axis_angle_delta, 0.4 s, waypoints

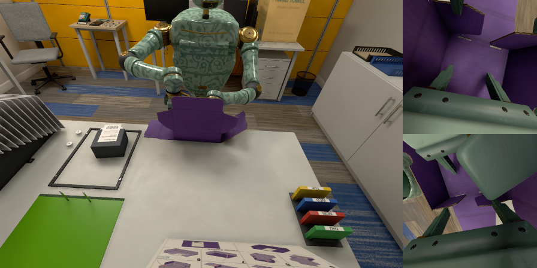R 536 -111 850, -5 -2 -100, 100 3 -5, 95. L 546 -27 778, 2 -47 -88, -100 -4 0, 72. Base. Camera 1256 37 1409, -73 -2 -68, -6 100 4

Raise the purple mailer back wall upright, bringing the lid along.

right position: 1.0 0.5 -1.6; rotation: -0.05 -1.00 -0.03 3.4; gripper: 7.6
left position: 0.1 -0.1 -1.2; rotation: 0.56 0.56 0.61 1.0; gripper: 7.2
base: 0.0 0.0 0.0
